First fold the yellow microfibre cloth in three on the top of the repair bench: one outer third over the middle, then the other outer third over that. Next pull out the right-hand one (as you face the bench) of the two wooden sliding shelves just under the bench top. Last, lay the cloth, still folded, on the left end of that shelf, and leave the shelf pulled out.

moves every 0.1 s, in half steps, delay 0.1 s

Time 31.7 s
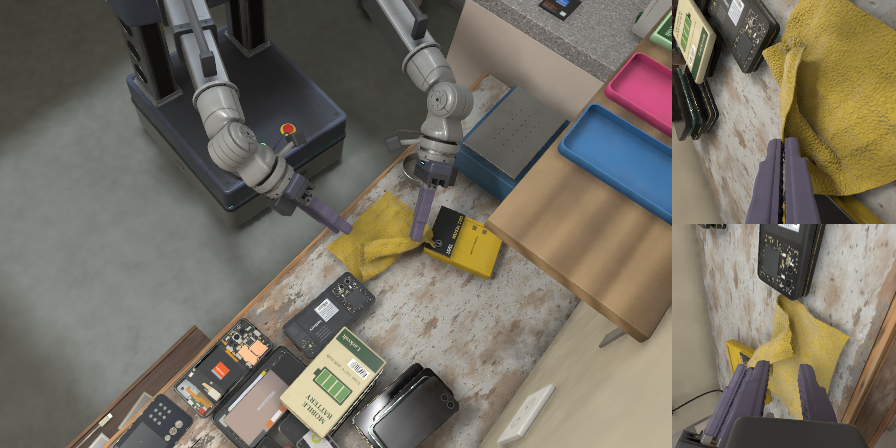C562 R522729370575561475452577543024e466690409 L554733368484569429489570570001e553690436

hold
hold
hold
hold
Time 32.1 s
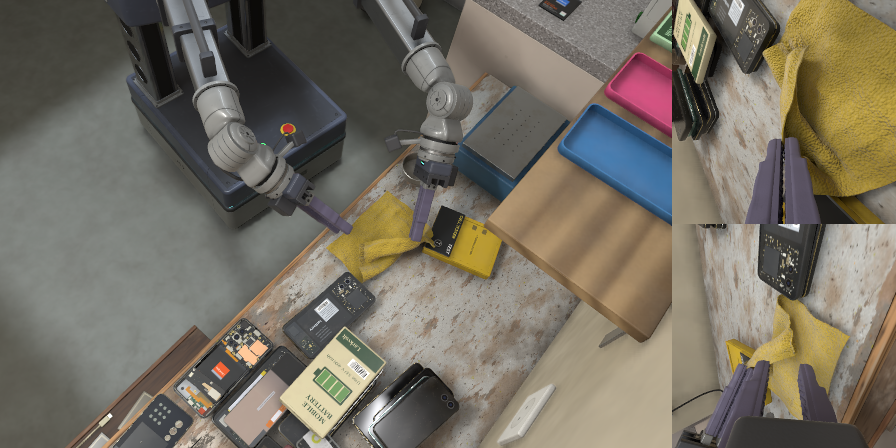C562 R522729370575561475452576543024e466690409 L554733368484569429489570570001e553690436

hold
R515498493506498499500
R529496480515498495494
R544496465525496493500
R555496458531494494489
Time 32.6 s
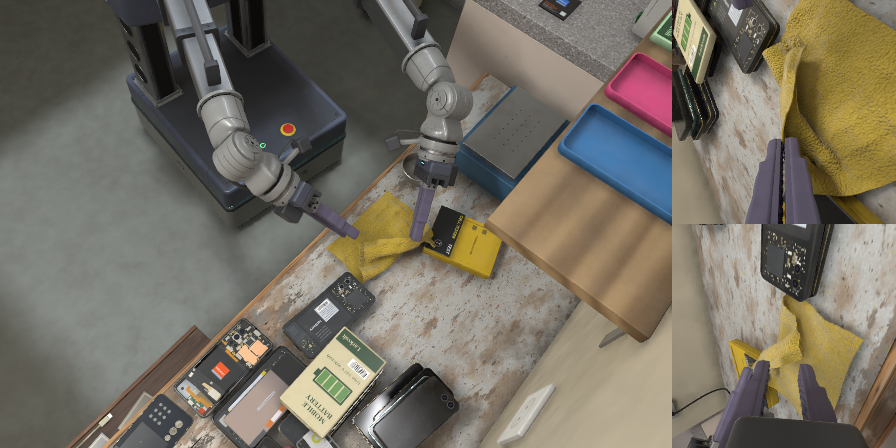C562 R527729366577561483453573550024e470690400 L554733368484569429489570570001e553690436

R560496453533494493500
R560494455534494495488
R559494460534494497500
R562494465537494501500
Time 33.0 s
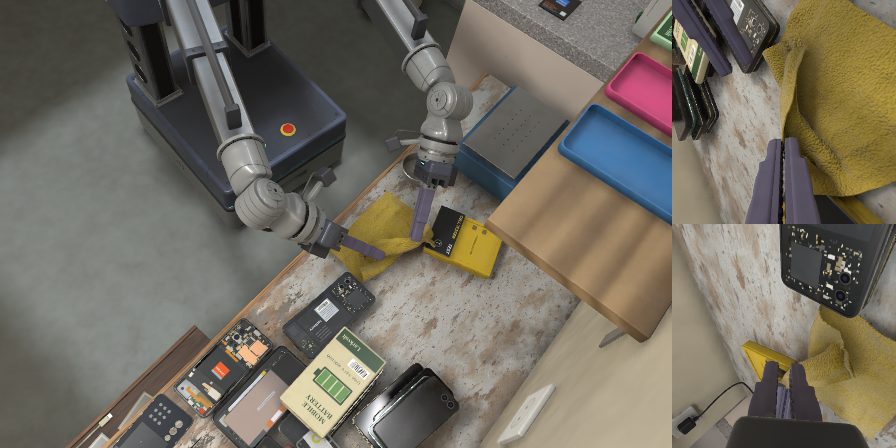C562 R540728356580560502453560565009e481690378 L554733368484569429489570570001e553690436

R564496475535496503500
R569496486534498506497
R574498502534500507500
R576500513535502511495
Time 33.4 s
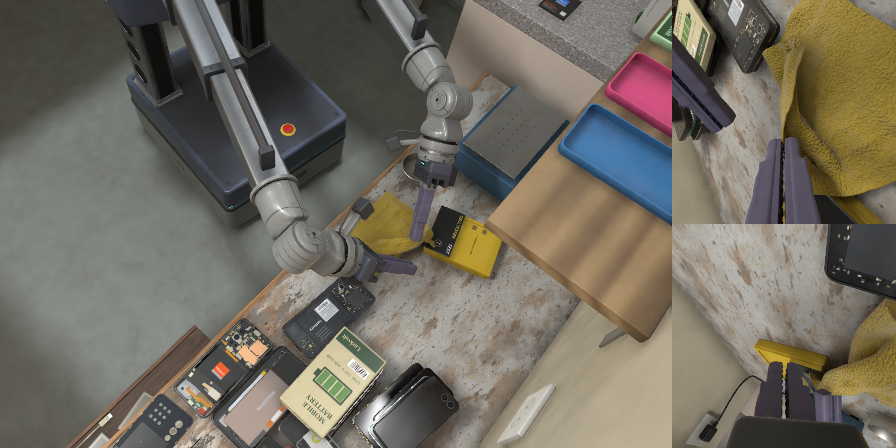C562 R553728352578560517450542576003e492690366 L554733368484569429489570570001e553690436

R577502528533504514500
R574506536530504516500
R570512543527504521500
R562518545522504526500
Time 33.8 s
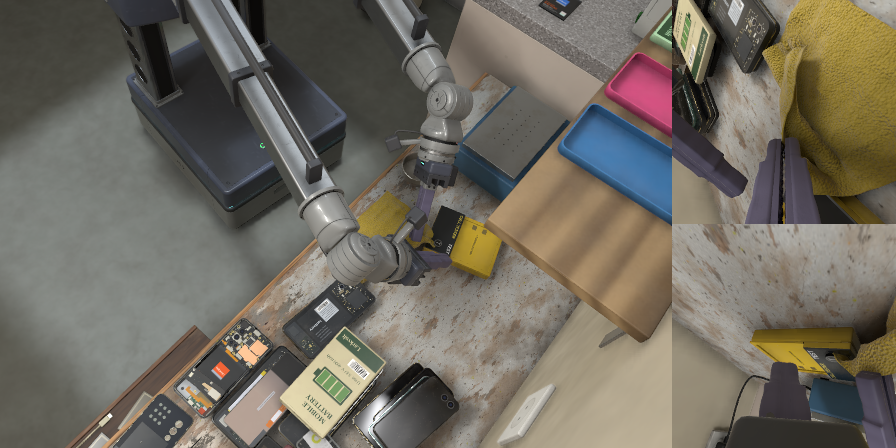C562 R569730358571563530449518584000e510690361 L554733368484569429489570570001e553690436

R544526538513504526500
R528528527503502526500
R513528516496500523500
R504524507493500518500
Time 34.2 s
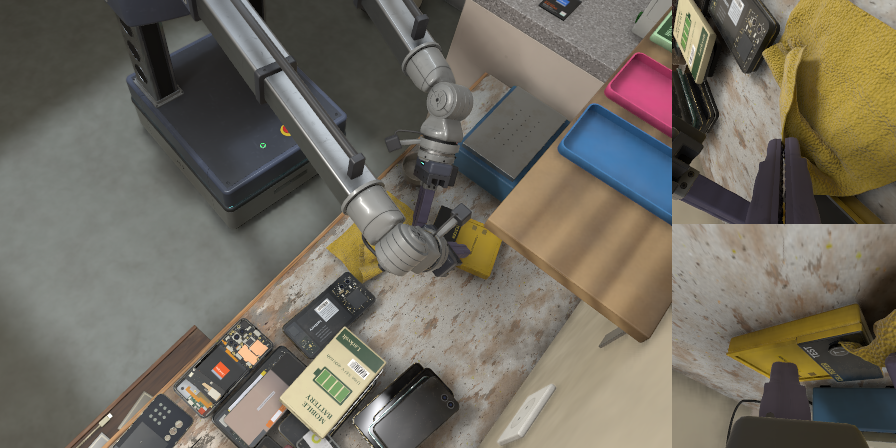C562 R578737365558574534449501586000e528690365 L554734368484569429489570570001e553690436

R499516504492500512500
R498510500494500509500
R498504500
hold
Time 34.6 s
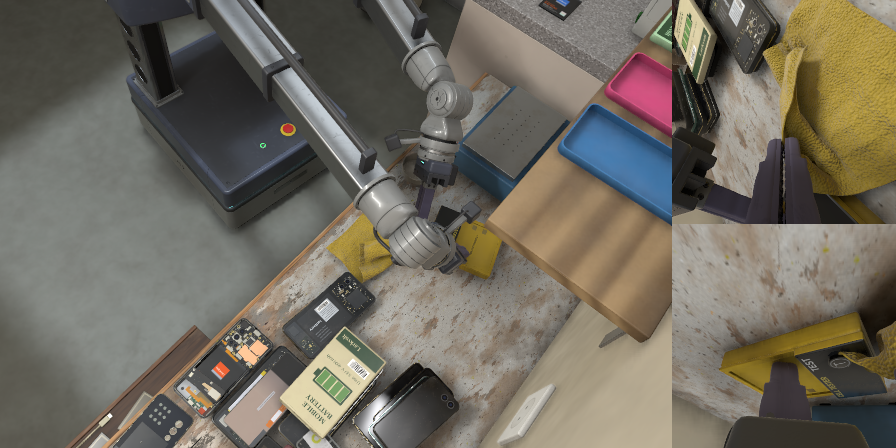C562 R578739365553579531449501586000e530690366 L554733369484569429489570570001e553690436

hold
hold
L497498496
L493496495498500500500
L491494496496500499500
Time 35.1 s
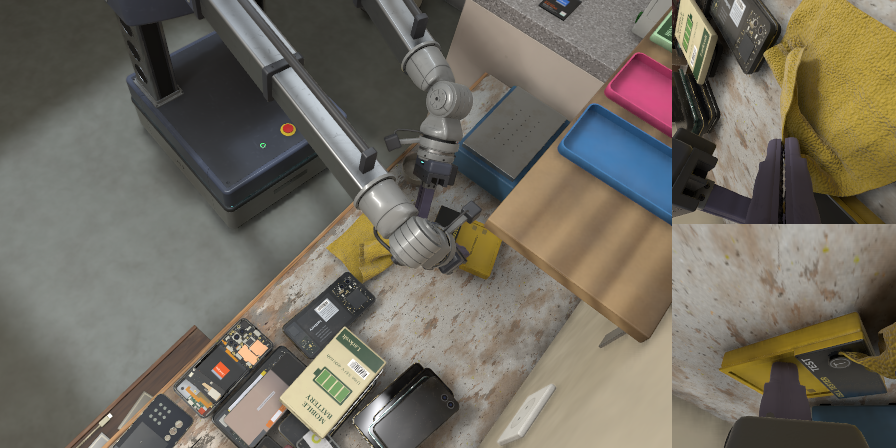C562 R578739365554578531449501586000e530690366 L553733368484568429489571570001e553690436

L493492497
L496494499498500500500
hold
hold
hold
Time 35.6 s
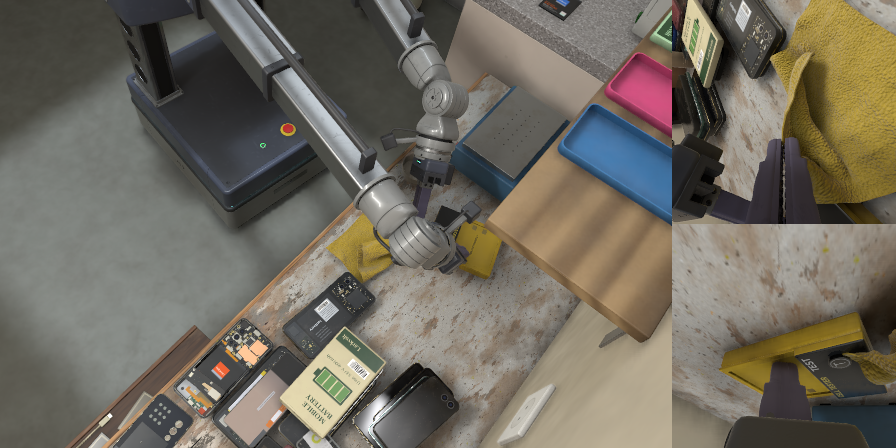C562 R578739365554578531449501586000e530690366 L552732368485567427490572568001e552690436

L498496498498500500500
L493494497496500499500
L491492496496500499500
L491492496496500499500
L495494497
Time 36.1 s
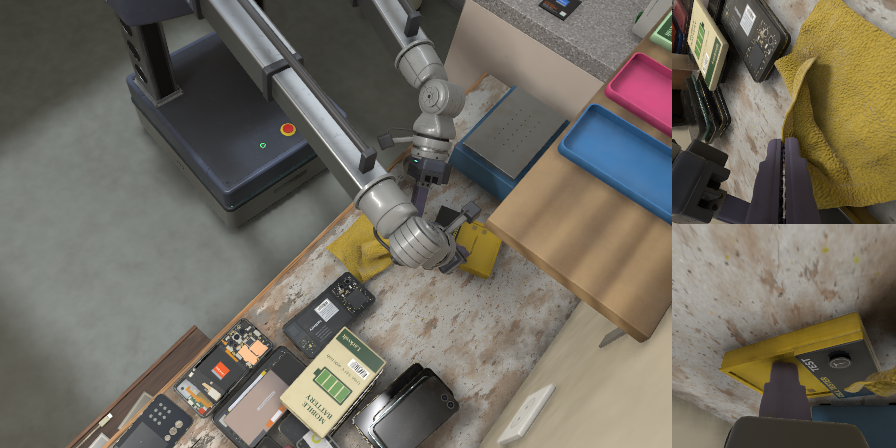C562 R578739365554578531449501586000e530690366 L550731367485565425490574566001e550690437

hold
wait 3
R504504501 L500498502500496500500
R510504500 L501498504500492500500
R515504501 L501498504500488500500
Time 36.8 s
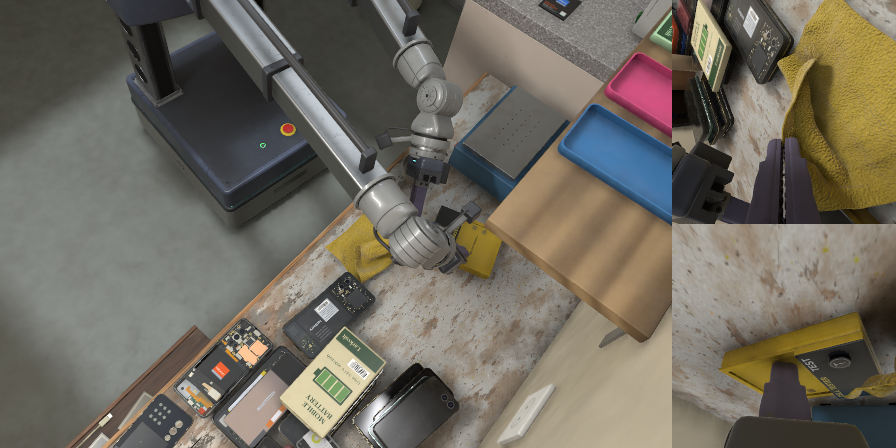C562 R578739365553579531449500586000e531690366 L550730367486564425489575566001e548690438

R521504502 L501498506498486500500
R521504502 L502498508498486500500
R521502502498500500500 L504500507498484500500
R515494501499500494500 L505500507500484500500
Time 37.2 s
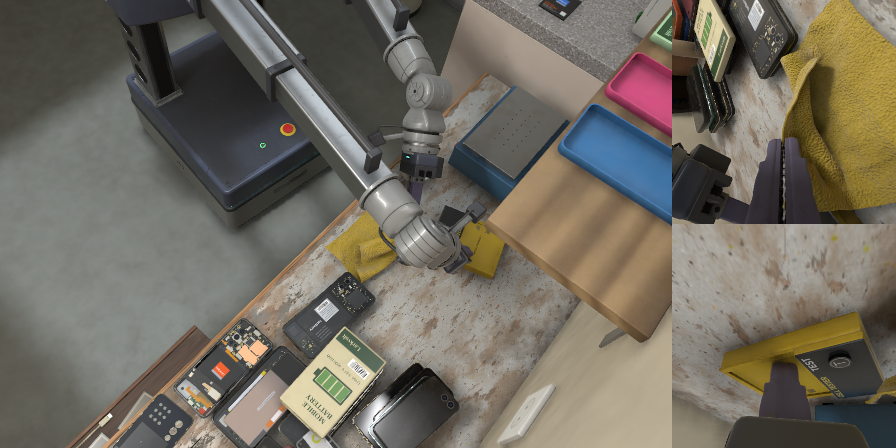C562 R580739365553579531449500586000e533690366 L550730369493564423484575564001e545690440

R506484499499498486500 L505500507500484500500
R495466493499498474500 L504496507500484500500
R479452486495498466500 L502494510500484500500
R455454468491498467500 L504494509500484500500
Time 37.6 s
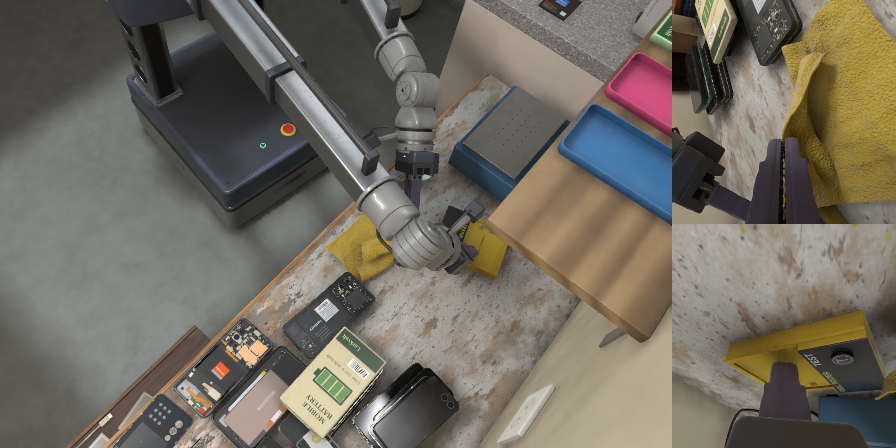C562 R581735364563571531449508585000e526690366 L551730370503563423475575561001e540690442

R435460452488496472510 L506496509500486500500
R420472447481494477507 L506496509500486500500
R411482451476494482509 L506496511500484500500
R405488464473494487500 L504496511500484500500
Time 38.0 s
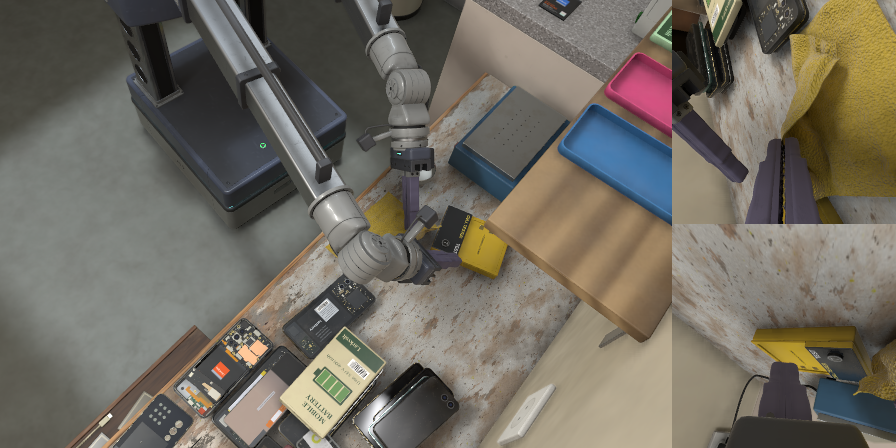C562 R569729356574562527449524583003e511690361 L552730372510563423470575558001e537690443

R405492474469494488503 L504496509500484500500
R411496493465496491500 L504496507500488500500
R419498512464502493504 L504496507500492500500
R429498531463506497500
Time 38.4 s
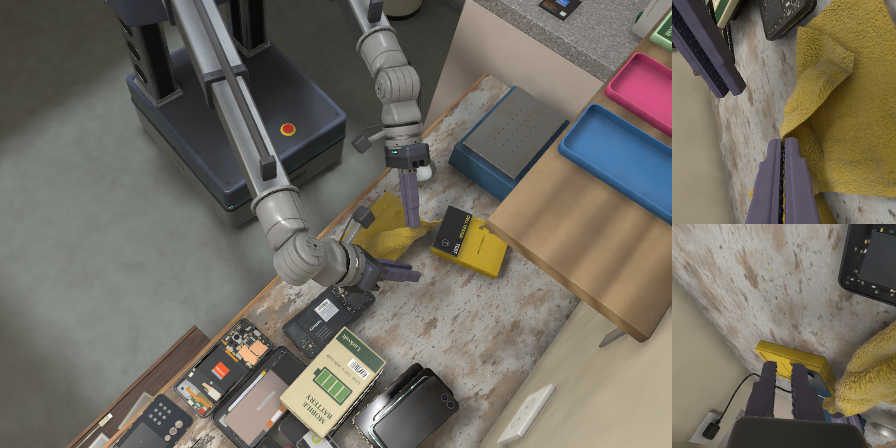C562 R549728350579560517449546573012e490690363 L553730373519563425464576555001e533690444

R437500541463508499504 L501496504500498500500
R442500548464510501500
R447500553464510505504
R448500557467510507500
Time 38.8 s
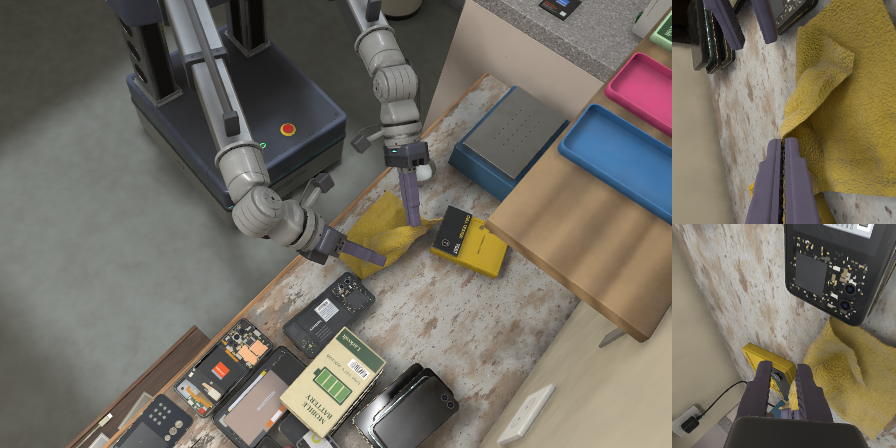C562 R533728359579560494454567558024e474690390 L553730374520563425463576554001e533690445

R450500555467510509500
R456500545473510507500
R468500535481506508500
R485500517491504504500
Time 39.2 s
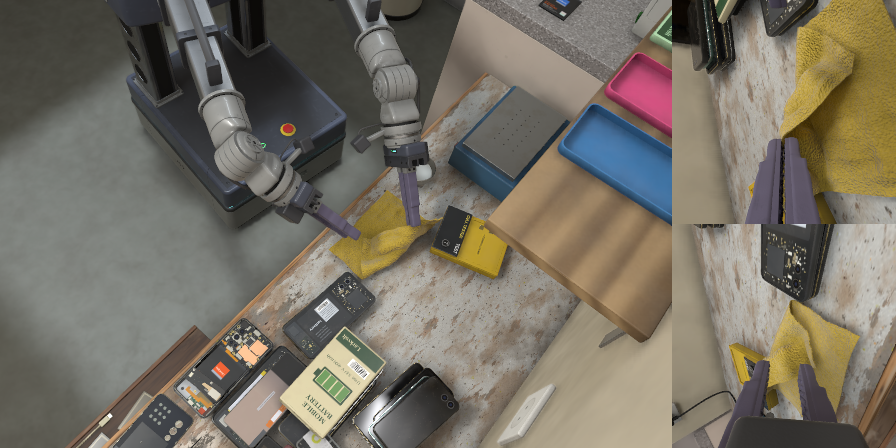C562 R523729369575561475454576546024e467690409 L553730374520563425463576554001e533690445

R495498505 L500498500
R500498500500500500500
hold
hold
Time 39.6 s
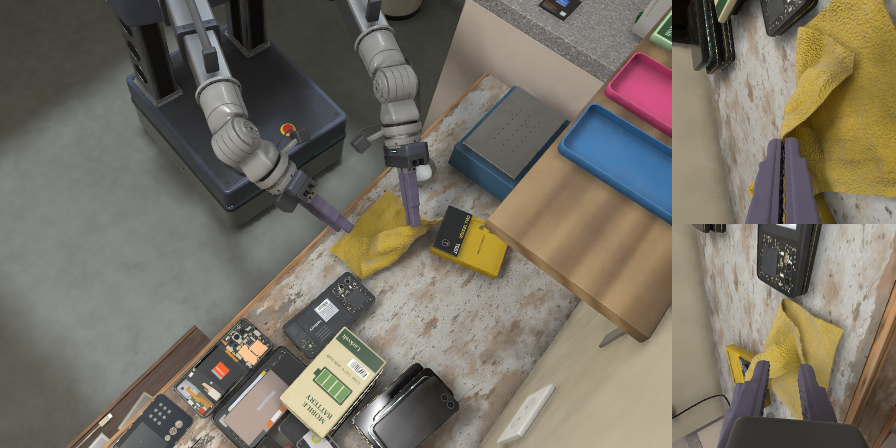C562 R522729370574561473453576545024e467690411 L553730374520563425463576554001e533690444

hold
R504500501502494502500
R508502500506486501500
R512502500512476500500
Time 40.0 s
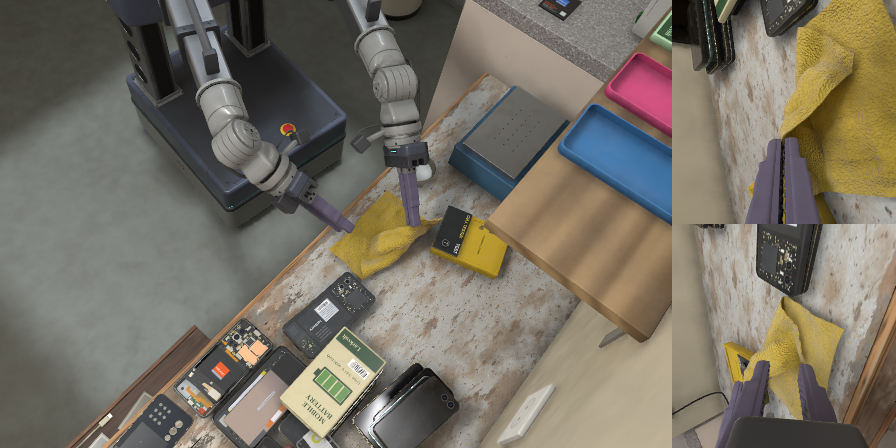C562 R523729370575562476452576544024e467690410 L553730374520563425463576554001e533690444

R516504501516470501503
R517504503519470502500
R515504503521470504500
R513504502522470506500
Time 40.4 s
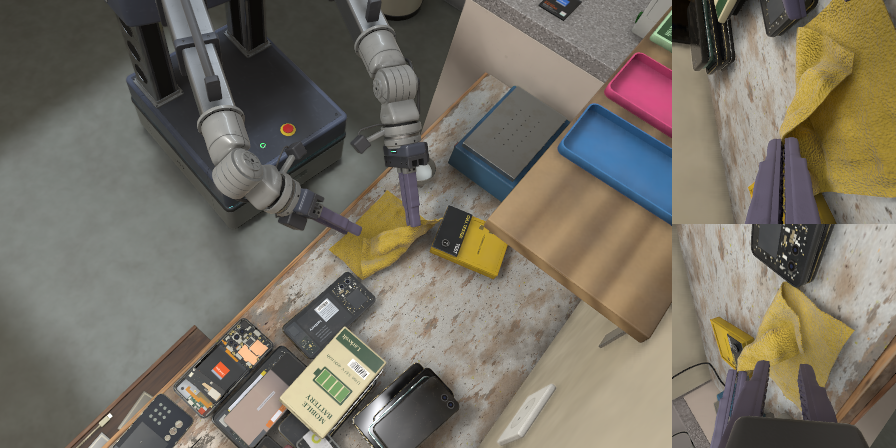C562 R526730370577564499442570542024e469690397 L553730374520563425463576554001e533690444

R511502502522470506500
R511504502520470508500
R511506502519470513500
R511508502517470515500
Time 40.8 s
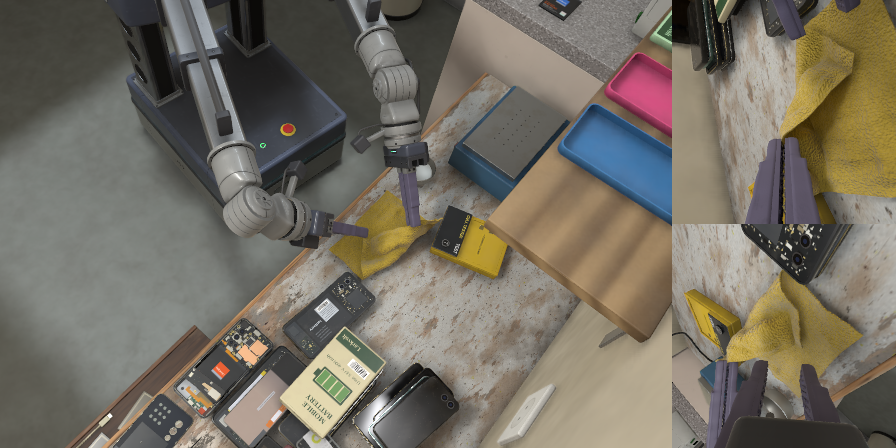C562 R528732370570566526430560538027e475690380 L553730374520563425463576554001e533690444

R511508502513470516500
R513512502510472518500
R513516502509474523500
R512522500505478527500
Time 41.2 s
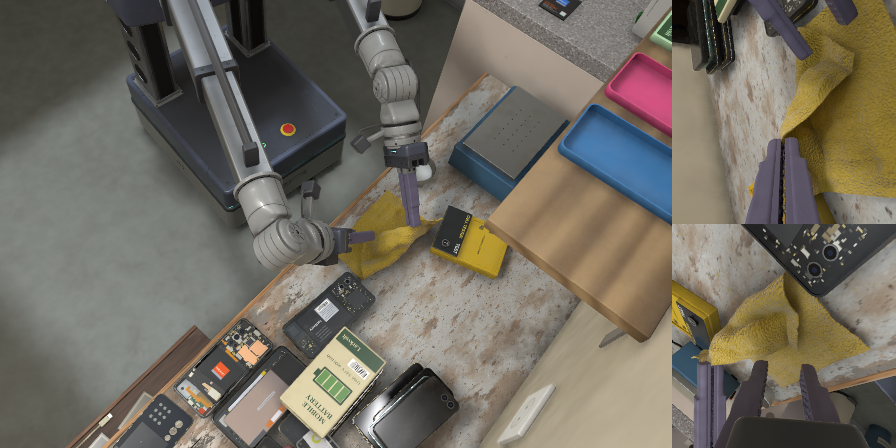C562 R531735370552571547414545525027e489690364 L553730374520563425463576554001e533690444

R512526500502482530500
R506522501500490529500
R502518502499496527500 L500496502
R500512500498498521500
